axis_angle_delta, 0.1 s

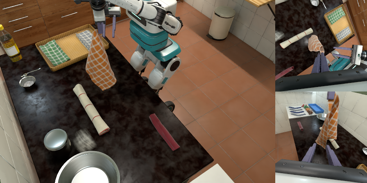R 381 44 1059, 48 60 -64, 78 -62 0, 44. L 485 161 1203, -9 -26 -96, -41 -87 27, 2. Base. Camera 912 1071 1897, -38 -52 -77, -81 59 0

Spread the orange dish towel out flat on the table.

right position: 1.0 -1.1 -2.9; rotation: -0.07 -0.04 1.00 3.9
left position: 0.0 0.0 0.0; rotation: -0.02 -0.28 -0.96 0.1; gripper: 0.0
